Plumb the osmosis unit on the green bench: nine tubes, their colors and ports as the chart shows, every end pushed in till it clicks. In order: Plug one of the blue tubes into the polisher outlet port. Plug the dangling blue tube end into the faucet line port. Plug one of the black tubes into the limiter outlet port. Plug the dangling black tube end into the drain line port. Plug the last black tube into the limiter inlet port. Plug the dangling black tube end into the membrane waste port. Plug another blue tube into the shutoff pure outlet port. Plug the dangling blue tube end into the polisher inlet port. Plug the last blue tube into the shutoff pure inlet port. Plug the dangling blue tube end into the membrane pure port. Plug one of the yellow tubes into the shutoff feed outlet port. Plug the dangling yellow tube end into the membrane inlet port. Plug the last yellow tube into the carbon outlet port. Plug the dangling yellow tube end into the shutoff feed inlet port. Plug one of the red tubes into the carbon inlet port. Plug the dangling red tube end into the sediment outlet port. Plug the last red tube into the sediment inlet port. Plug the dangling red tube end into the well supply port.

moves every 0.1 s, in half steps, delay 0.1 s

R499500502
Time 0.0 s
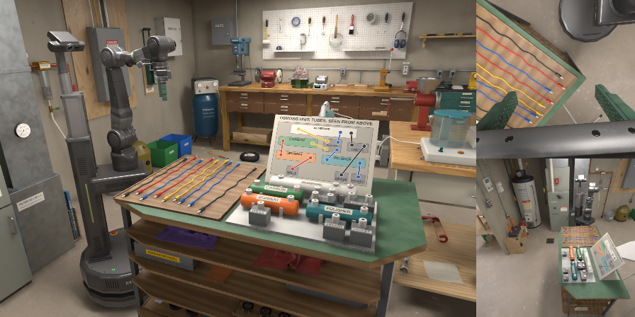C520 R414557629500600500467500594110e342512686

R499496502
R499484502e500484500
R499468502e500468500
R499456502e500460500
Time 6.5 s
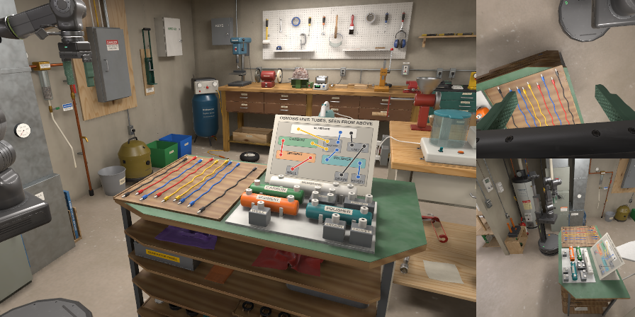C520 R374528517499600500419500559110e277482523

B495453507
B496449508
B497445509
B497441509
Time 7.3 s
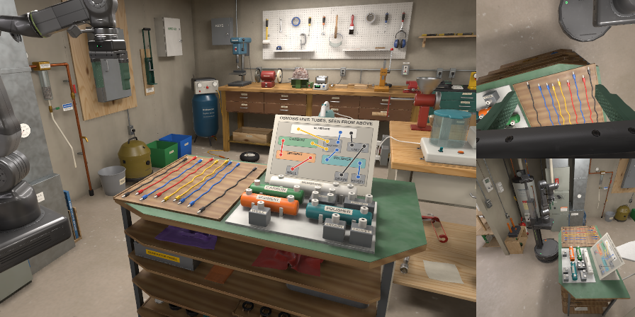C520 R412528490500600500416500554110e318482494

B495430511
B495429511
B495428512
B495427512
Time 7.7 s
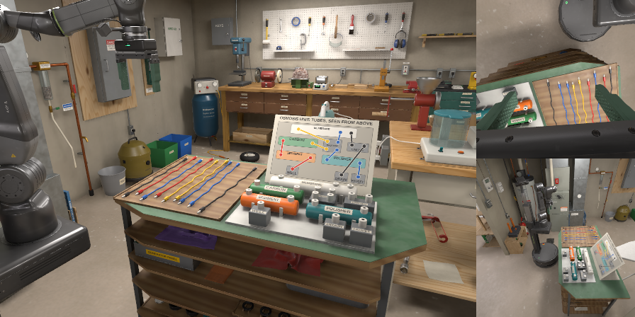C520 R437528475500600500414500551110e343482476

B495427512
B495428512
B495429512
B495429511
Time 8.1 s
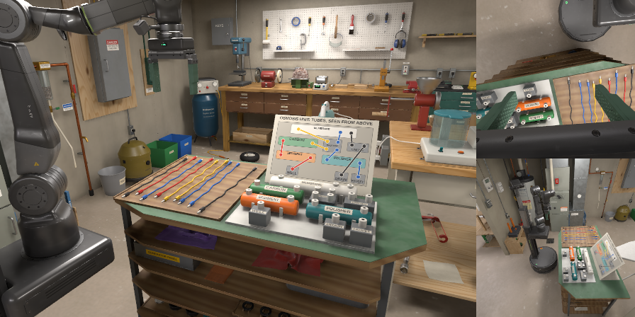C520 R464528460500600500412500548110e369482458

B495431511
B495433511
B495435511
B496437510
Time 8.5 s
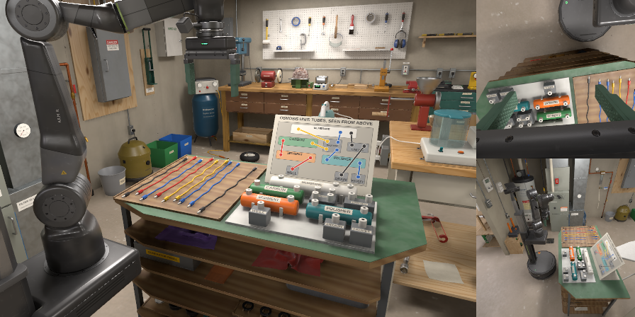C520 R489528448500600500411500545110e394482441

B496440509
B496443509
B496446509
B496450508
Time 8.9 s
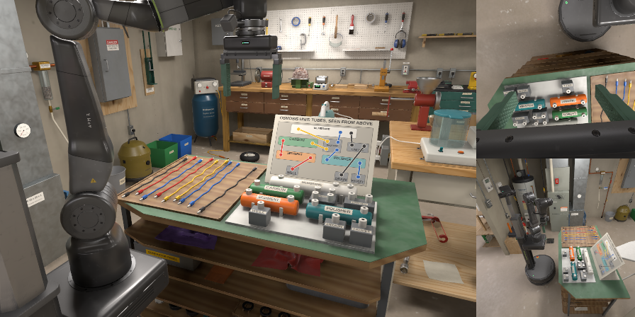C520 R508528438500600500410500543110e417482428

B497454508
B497459507
B497463506
B497468505
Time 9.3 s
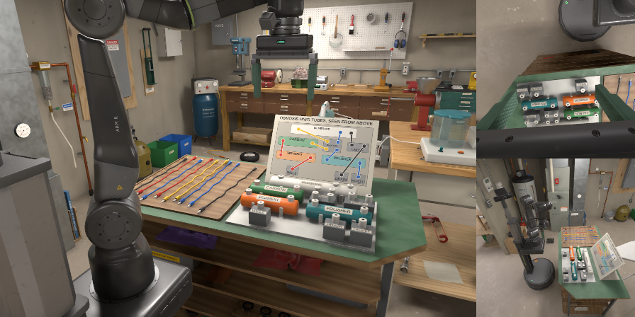C520 R528528430500600500408500540110e435482418

B498472504
B499477504
B499482503
B499488502
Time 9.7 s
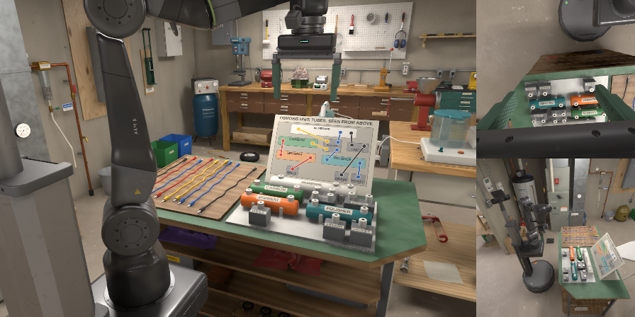C520 R538528426500600500408500539110e446482412

B499493501
hold
hold
hold
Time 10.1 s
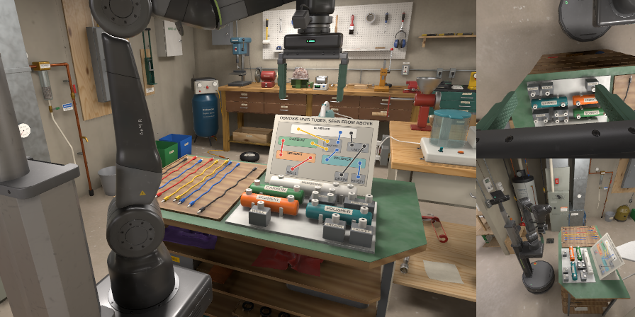C520 R540528425500600500408500539110e449482411

hold
R496508511
R492520527500500500460
R488536551500500500460
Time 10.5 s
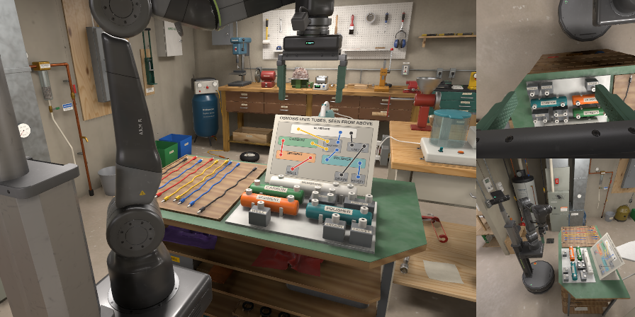C520 R539529427500600500408500539110e449482411

R486550570500500500460
R482562586500500500460
R479570596500500500460
R478574598501500498460
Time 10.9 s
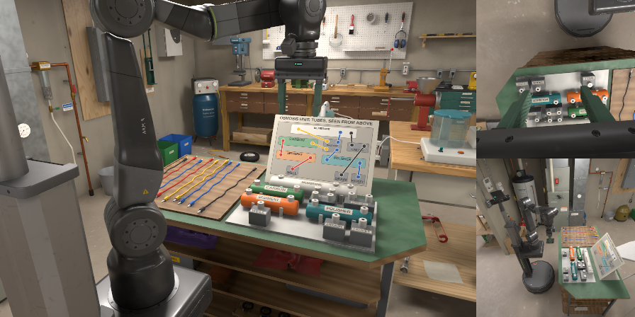C520 R536542443500600499408500539059e449483412

R480574599503500499472
R480574599
R481572597
R480566590
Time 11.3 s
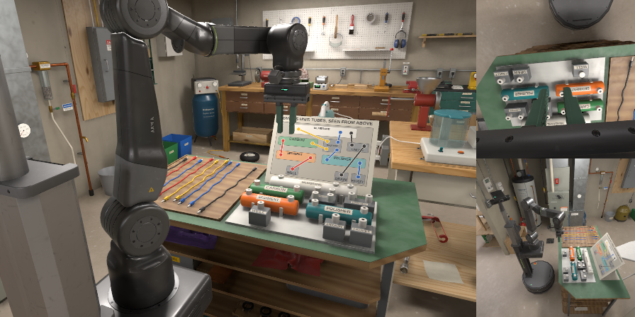C520 R533556462500600500408500539021e453483417

R483558577
R488540555
R493524533
R497510514
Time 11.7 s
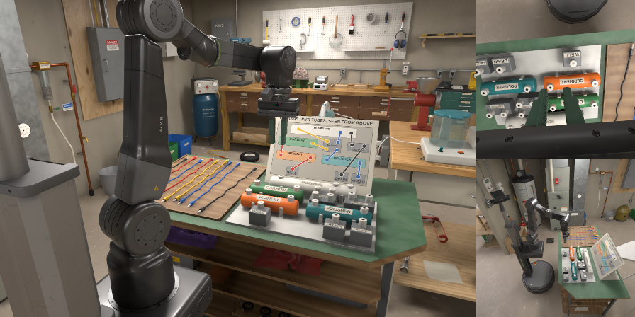C520 R529569479500600500408500539021e458485425

R498502504
R498498499500500500500
hold
R496500500
R489506503497500501500
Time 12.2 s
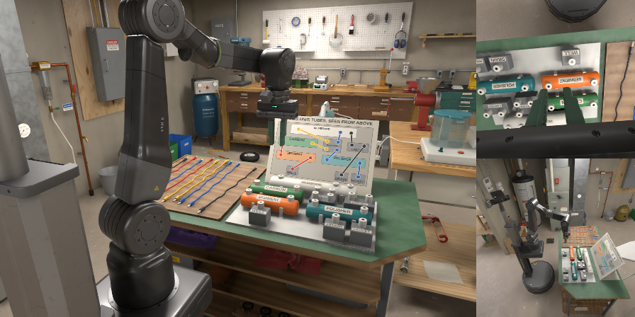C520 R529570481500600500408500539021e459485427

R481514510495500502500
R463528521490500506500
R447540530484502507500
R435552539481502510500
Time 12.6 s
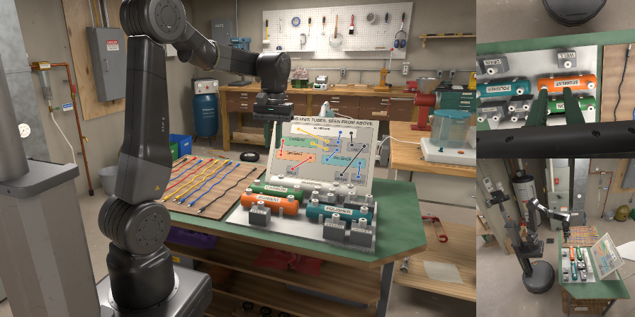C520 R524574483497600495408499539021e459486429

R425560545478502511500
R421562548478502511500
R419562547478502511500
R420562545477502513500
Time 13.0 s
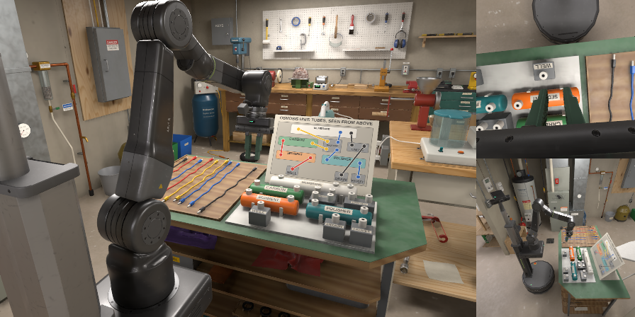C520 R509587493490597479409499541021e461489442

R422562546477502513500
R421560548477502513500
R420560545477502513500
R422560546478502511500
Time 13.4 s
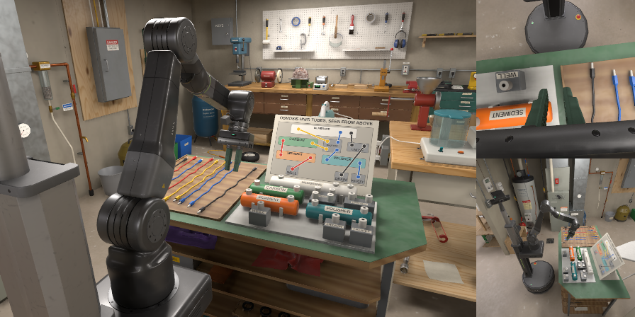C520 R491601504481591462409499542021e461497460

R422560546478502511500
R422558546476502510500
R425558545478502511500
R432552540481502510500
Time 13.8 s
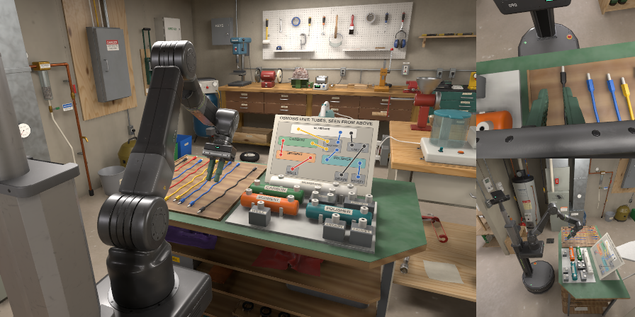C520 R476613514475582448410500543021e458510480

R443542533484502509500
R460528523487502507500
R476518514
R490508506499500502500
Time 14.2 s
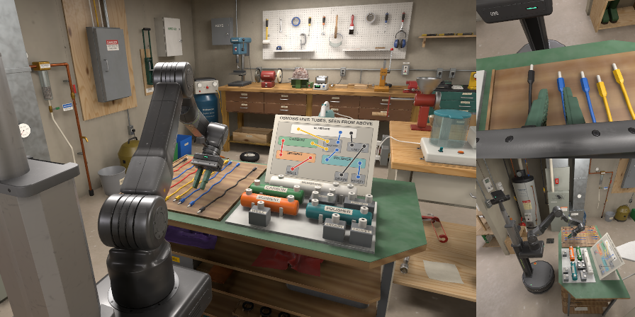C520 R462624522469571437410500544021e454524493

R498500499499500502500
hold
hold
hold
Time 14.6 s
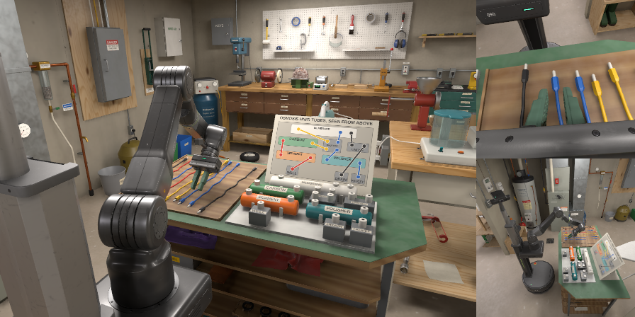C520 R460625524468569435410500544021e454525494

hold
R502498496
hold
R500498496
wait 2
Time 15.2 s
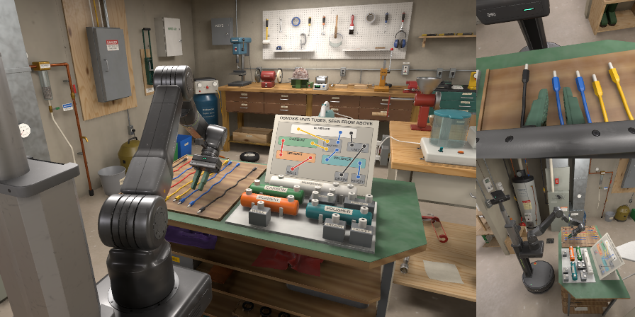C520 R460625524468569435410500544021e454525494

hold
R497504494
R495512488500498500500
R493522480500496500500
R488528475500496500500
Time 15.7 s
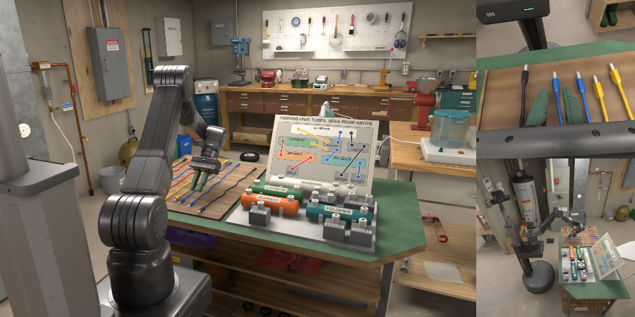C520 R459627522468569435410500544021e453525494

R487528474500496500500
R488528475500496500500
R491522479502496501500
R494516485
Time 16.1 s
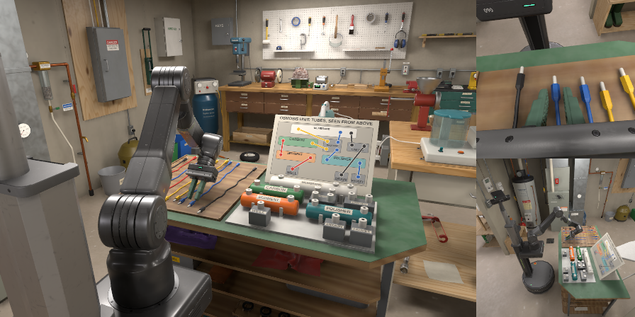C520 R457633517470569434409500541021e452526495

R498508492501498498500
hold
R499498497500500500500
R499498497500500500479
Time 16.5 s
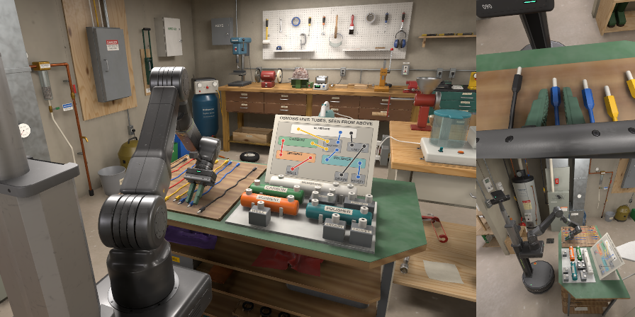C520 R456635516472570434408500539021e451526495

hold
hold
hold
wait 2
R501492498504500500500
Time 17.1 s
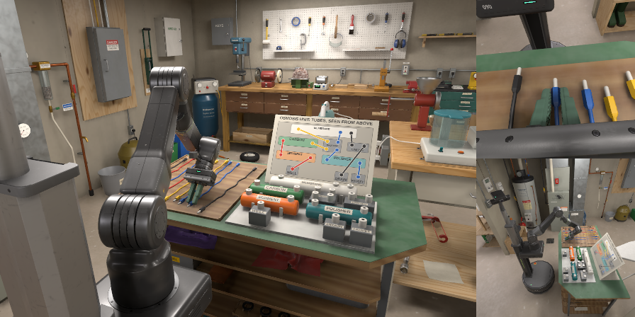C520 R456635515472569434408500539013e451526495

R501482498509500500500
R503466495513502498500
R507452492517506494500
R518436487519514483500
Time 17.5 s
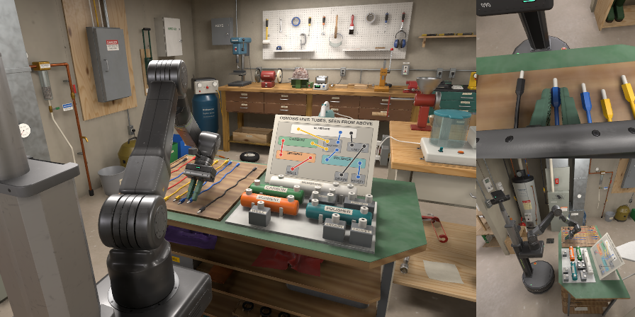C520 R456630515472575440409499540013e451521491

R529422480520522472500
R542412473519534461500
R552406467518546455500
R555404466518550455500
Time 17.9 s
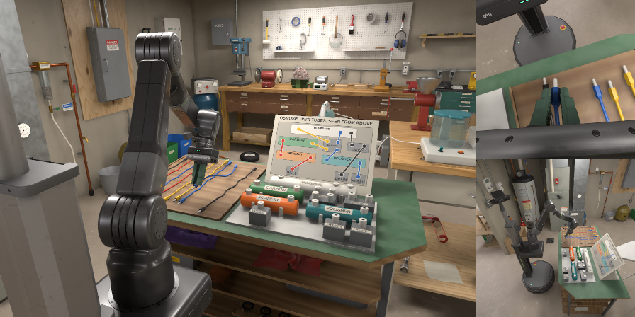C520 R464613511481588457421512560013e450503472

R558404466520552456500
R558404466523556458500
R556402465526558462500
R559402464528558465500
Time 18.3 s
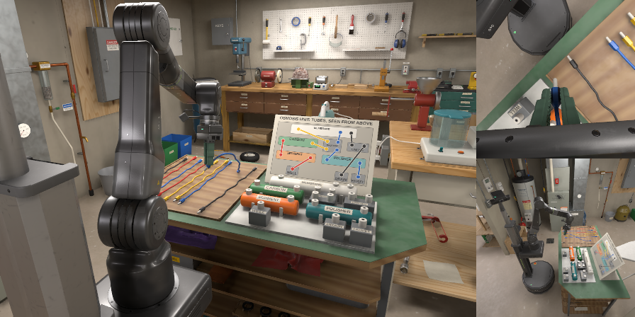C520 R477591503498597477459520589013e449489445

R560404465528558470500
R567412462522560476500
R575420459515562481500
R586432456507566488500
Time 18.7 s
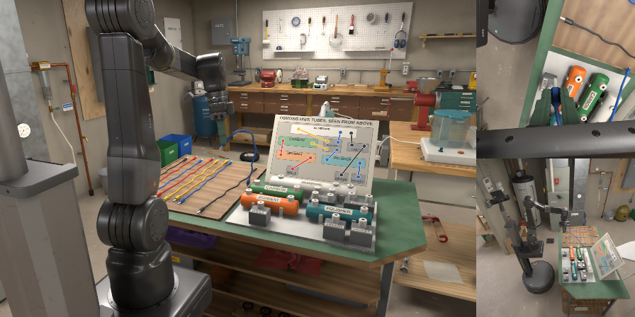C520 R489573496511599493500507600013e446483422

R596440455499568493500
R600446455495568493500
R601448453492570493500
R602448451493570492500
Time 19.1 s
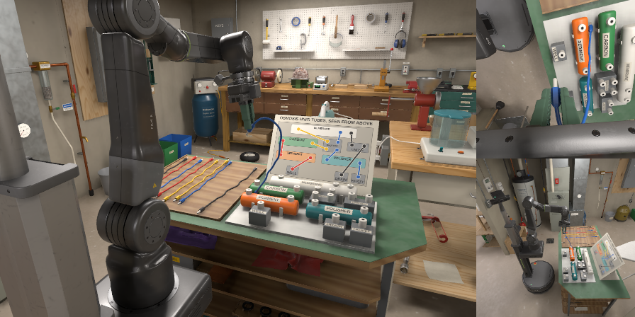C520 R509559486514598488550503587013e448483420

R605450451491566491500
R605458451491560491500
R607468451492554489500
R608480452494544490500
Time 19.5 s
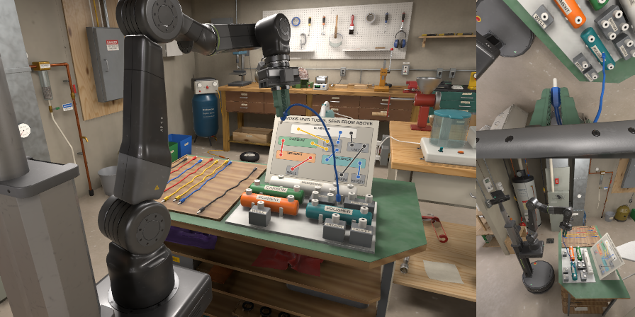C520 R535547474510597476589502546013e458485428

R610490453498534492500
R612498454498530492500
R613502453498528492500
R611504456498526492500
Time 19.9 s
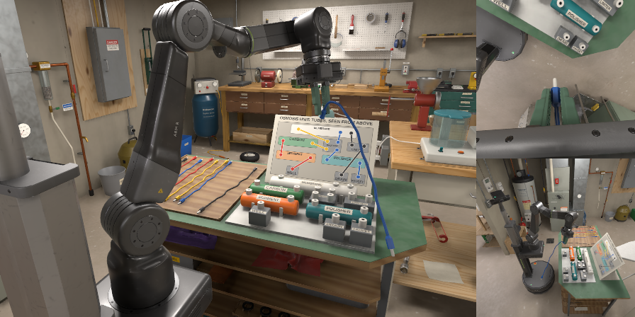C520 R560545463509595472598497520013e473490434

R605508459498524492500
R586522468495518493500
R563538477494510494500
R535558494491502495500
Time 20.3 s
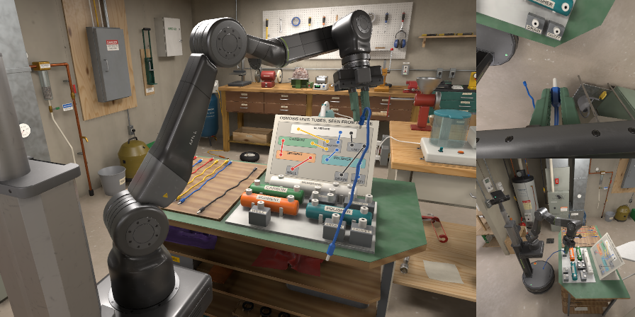C520 R582549455508594468600492504013e490498439

R516572504489496496500
R508580511488494498500
R505582512488494500500
R504582514487490499500
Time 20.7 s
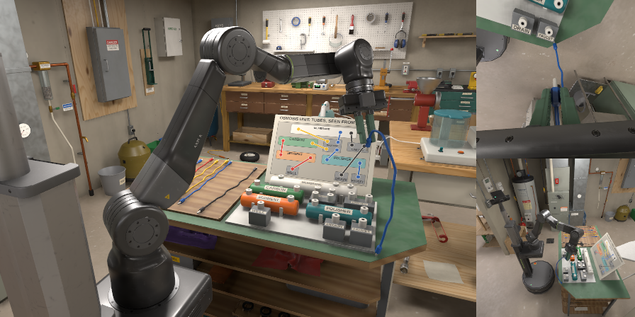C520 R586565456511591460599491506013e495502442

R506580517485488498500
R511576522482484499500
R517574528479478500500
R519570531477474501500
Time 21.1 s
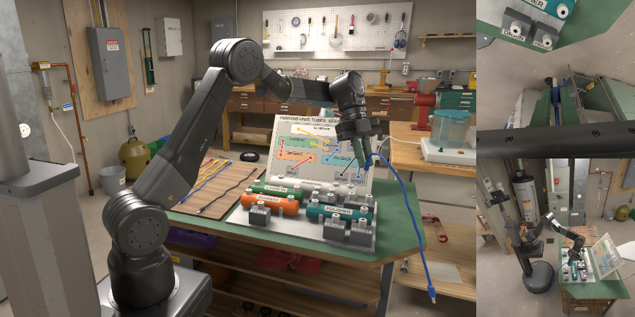C520 R589583461516585450598493518013e500508449

R520566534474474502500
R519562531477476501500
R517558528481480501500
R511552522486488501500
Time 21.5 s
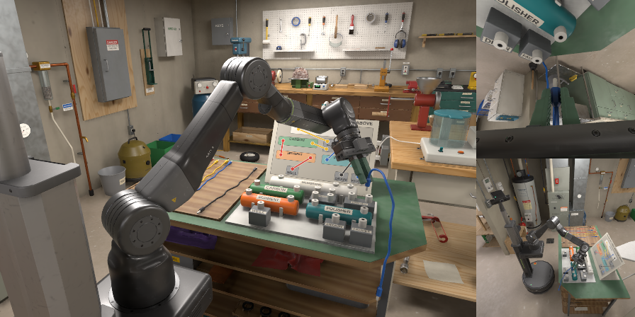C520 R594598468525576439593499537013e506519459

R506546519491494500500
R501538514496498500500
R499530511497500501500
R499522506
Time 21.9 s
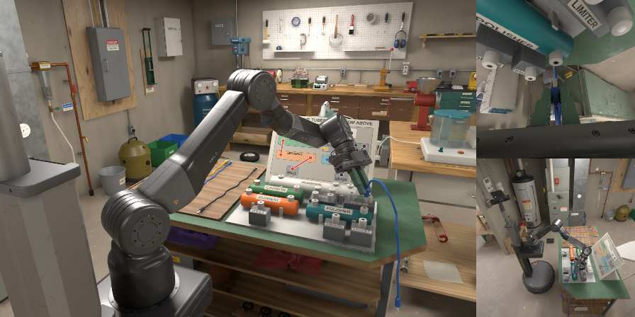C520 R596608472527572436591503541013e509527465

R500512504
R499504502
R498500499
hold
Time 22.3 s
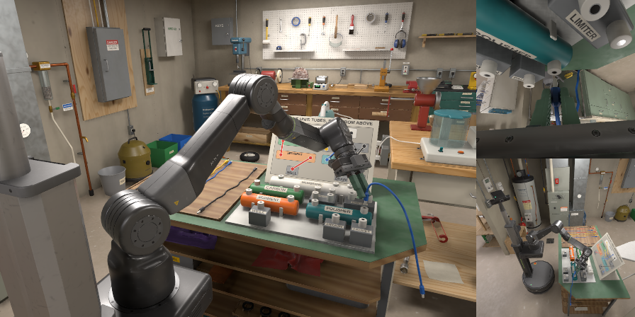C520 R596611473526572435591503541013e510530467

hold
hold
R496496498
R494496499
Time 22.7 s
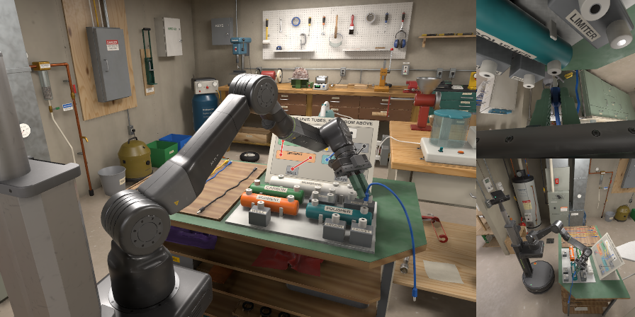C520 R596611473526572436591503541013e510530467

hold
hold
hold
hold
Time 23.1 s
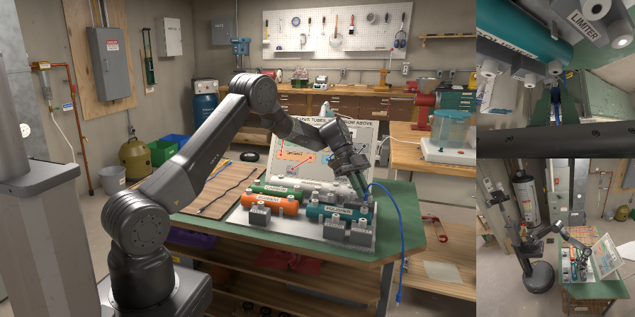C520 R596611473526572436591503541013e510530467

hold
hold
hold
hold
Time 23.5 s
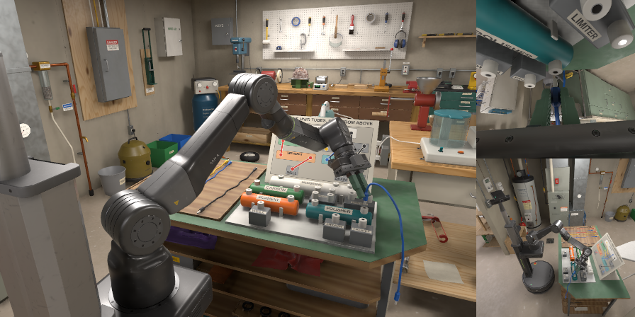C520 R596611473526572436591503541013e510530467

R497502501496500498500
R497508501495502497500
R497512501
R498512499499500497500
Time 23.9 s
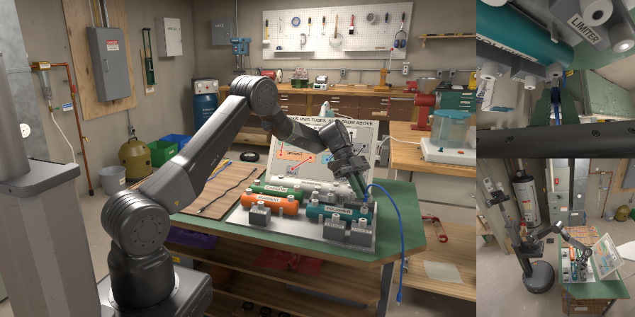C520 R596612474527570434592503540013e511531468

R498510499
R498508499498500499500
hold
hold
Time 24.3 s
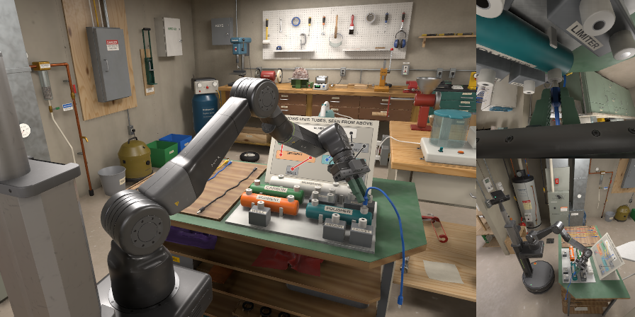C520 R596615474527569433592502540013e511533469

hold
hold
R496504498
R496510498
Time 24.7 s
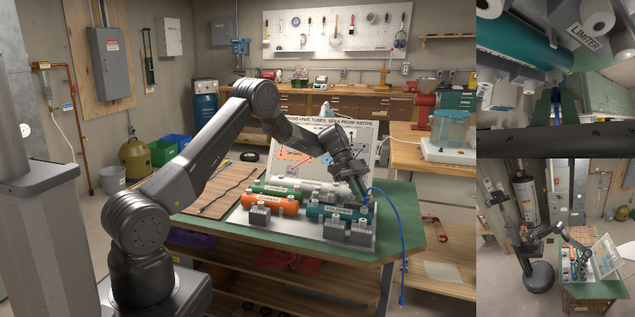C520 R596615474527569433592502540013e511533469

R496514498
R496514498
R496516498
R496518498
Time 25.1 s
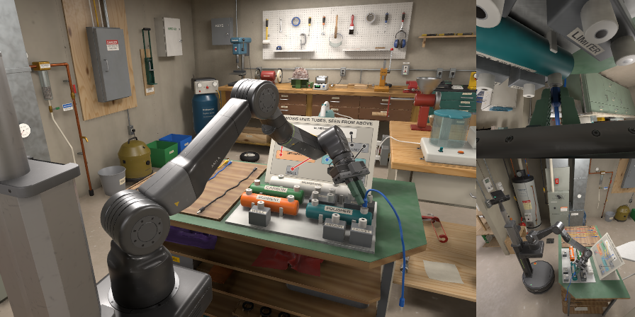C520 R596617474528569433592502540013e512534469

R496516498
hold
R496510498
hold
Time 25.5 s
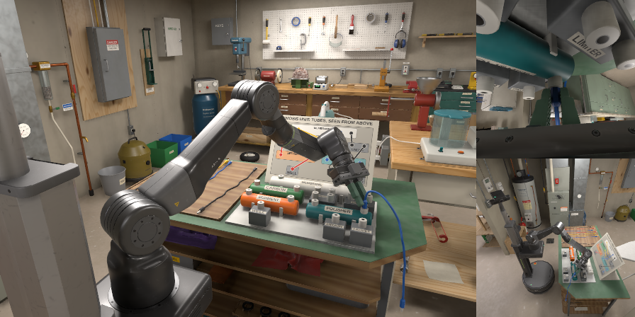C520 R596618474528568433592502540013e512534469

hold
R496504498
R496500498504500502514
hold
hold
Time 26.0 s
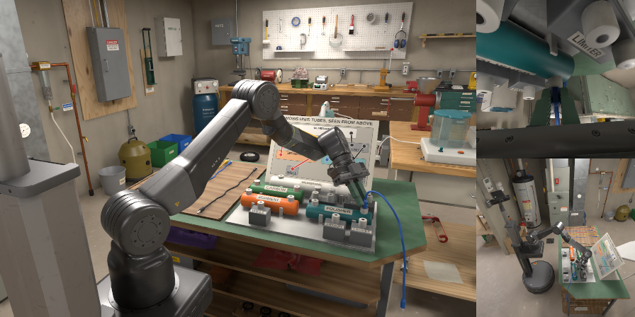C520 R596618474528569433592502540013e512534469

hold
R498498499
R498496499500500500500
hold
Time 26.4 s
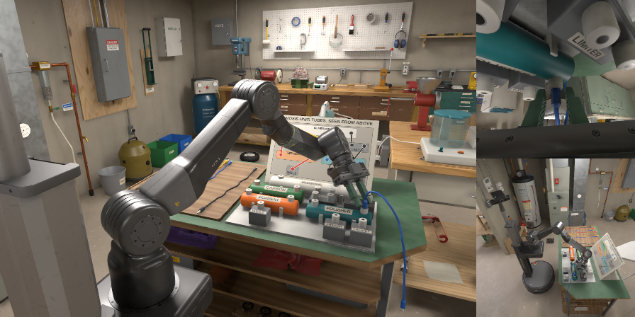C520 R596618474527570433592502540027e512534469

hold
R495492504502500501500
R492484510505500503500
R489472519511500504500
R486458526515500506500
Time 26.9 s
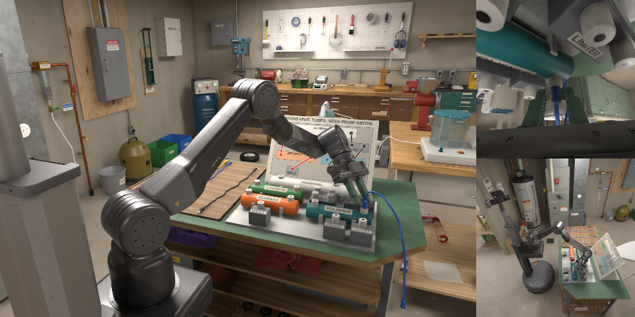C520 R595617475526571435592503540027e511533469

R486440526514498508500
R488424521514496508500
R491410509510494510500
R496404495508490511500
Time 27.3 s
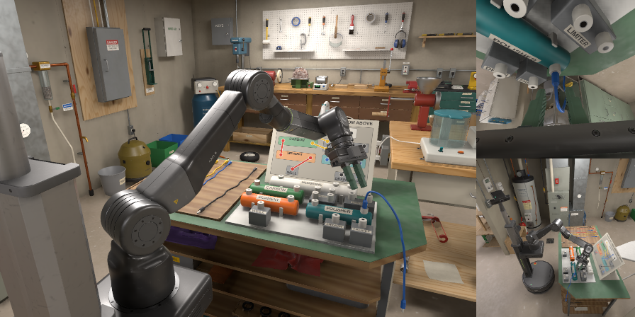C520 R593604480523579443591503542027e507526467

R501416482506480515500
R503434470506472522500
R506460460507462529500
R508482452509452533500
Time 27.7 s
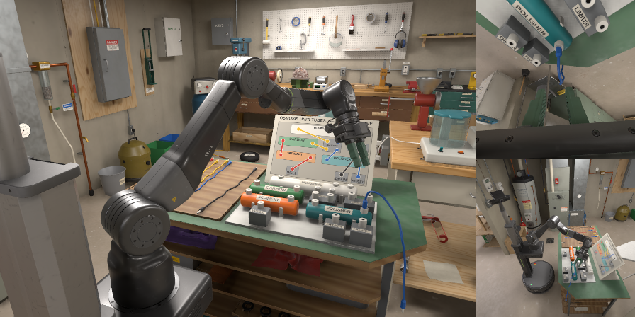C520 R593588478522584450585510552027e504518460

R508494448512446532500
R508498448512444532500
R508500448513442530500
R508500448517440528500
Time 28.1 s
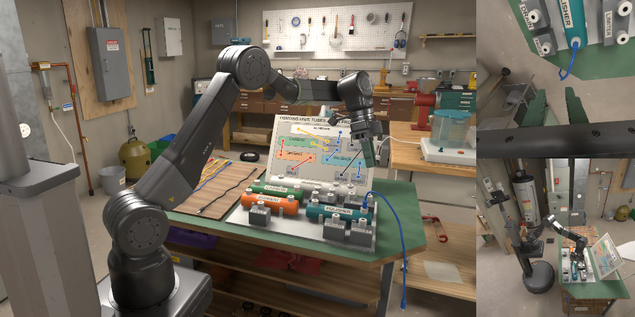C520 R596584466515593466550523583027e504512450

R507500447517438523500
R509498446518438521500
R508498448517438519500
R508500448519438515500
